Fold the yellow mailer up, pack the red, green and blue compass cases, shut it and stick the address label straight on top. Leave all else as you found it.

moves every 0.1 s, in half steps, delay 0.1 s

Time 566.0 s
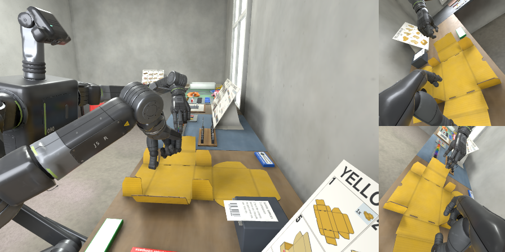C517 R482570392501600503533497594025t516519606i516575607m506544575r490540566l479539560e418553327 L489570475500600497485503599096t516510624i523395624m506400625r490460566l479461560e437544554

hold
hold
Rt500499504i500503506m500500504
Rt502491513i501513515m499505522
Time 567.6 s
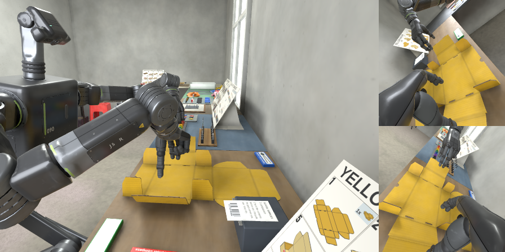C517 R490571394495600505529496596088t515495624i523597626m506599625r490540566l479539560e423553331 L482571473513599493490508599083t515501624i523405627m506401625r490460566l479461560e433545558

R579506533504488516500t500512500i500489500m500488500 L422508480489514463500t500487500i500507499m500512500
R569514527503490514500t500513500i500490500m500488500 L431516480489514467500t500486500i500511500m500512500
R549546519501492511500t500514500i500490500m500488500 L449548484491510475500t500487500i500513500m500512500
R531570511500496504500t500512500i500489500m500488500 L466572491494506485500t500490500i500512500m500512500
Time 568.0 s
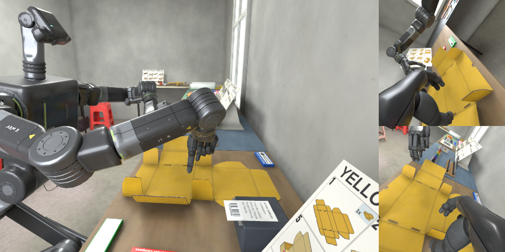C517 R506574401482598507521497598058t515510624i523584626m506583625r490540566l479539560e439547353 L467574469538591483503517599053t515485625i524416625m506416625r490460566l479461560e421548568

R514554504t500510500i500489500m500488500 L481552494t500491500i500512500m500512500
Rt500509500i500488500m500493500 L494516497499502498500t500501500i500505500m500505500
R497498499t500504500i500494500m500495500 Lt501491498i499505499m500505499r500500499l500500499
R496498497500500500500t500503500i500496500m500496500 Lt500499500i500503500m500503500r499500500l501500500
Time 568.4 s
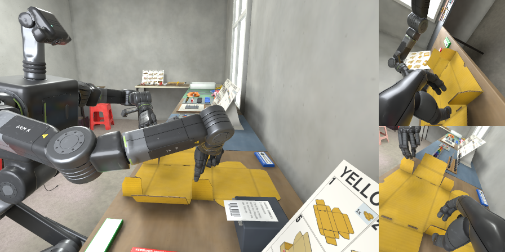C517 R508583402480598507520497598032t515523624i523570626m506571625r490540566l479539560e442549360 L464583468542589481506519598034t515477625i524428625m506428625r490460566l479461560e416552570

Rt500500499i500498500m500499500 Lt500495499i500503500m500503499
Rt500507499i500495499m500496499r500500499l500500499 Lt501483495i499510498m500510497r500500498l500500498
Rt500502500i500499500m500499500r499500500l501500500 Lt500501500i500501500m500500501r501500500l499500500
Rt500504499i500498499m500497499r500500499 Lt501492498i500505499m500504499r500500499l500500499
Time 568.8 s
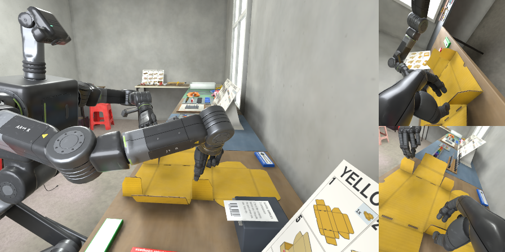C517 R508583402480598507520497598024t515527624i523565625m506567625r490540566l479539559e442549360 L465583468542589481506518598014t516465622i523435624m506435623r490460565l479461559e416552570

Rt500498500i500502500m500501500r500500501l500500501 Lt499509503i501497502m500497502r500500501l501500501
L498498496i500498501l501500501
R499496498t500498501
Li500499500m500499500
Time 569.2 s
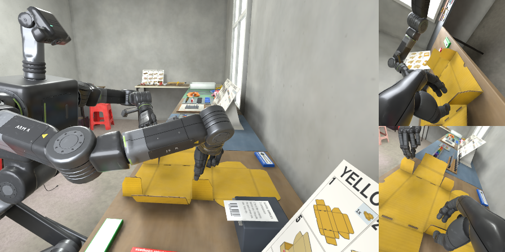C517 R508583402480598507520497598025t515527624i523567625m506567625r490540566l478539560e442549360 L464583468542589481506519598023t515472624i523433626m506433625r490460566l479461559e416552570

hold
R497498499 Lt500501500
R497508499 L498506501
R497524499 L498522501
R497534499 L499534503497500499500
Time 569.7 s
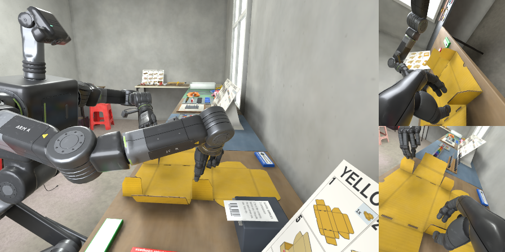C517 R508584402480598507520497598026t515526624i523567625m506567625r490540567l478539560e442549360 L465584468542589481506518598026t515473624i524433626m506433625r490460566l479461560e416552570

R500536500 L498536501496502500500e491506505
R500524500 L498526501
R497512499 L500510500
hold
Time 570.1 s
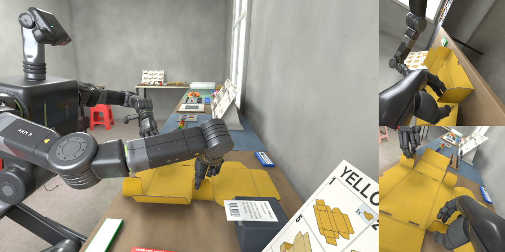C517 R509591402480598507520497598026t515526624i523567625m506567625r490540567l478539560e442553360 L465591468541588479507520598026t515474624i524433626m506433625r490460566l479461560e414554571

hold
Rt500501500 Lt500499500i500501500
Rt500505500i500496500m500496500 Lt500494500i500506500m500505500
hold
Rt500505500i500495500m500496500 Lt500495500i500506500m500505500
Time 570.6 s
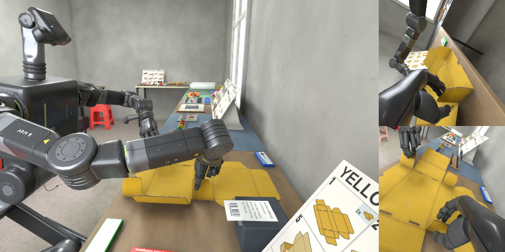C517 R509591402480598507520497598024t515528624i523566625m506567625r490540567l478539560e442553360 L465591468541588479507520598023t515472625i524434626m506434625r490460566l479461560e414554571

Rt500504500i500495500m500496500 Lt500495500i500506500m500505500
Rt500504500i500495500m500496500 Lt500496500i500506500m500505500
Rt500504500i500495500m500496500 Lt500495500i500506500m500505500
Rt499504500i500495500m500495500 Lt500495500i500506500m500505500
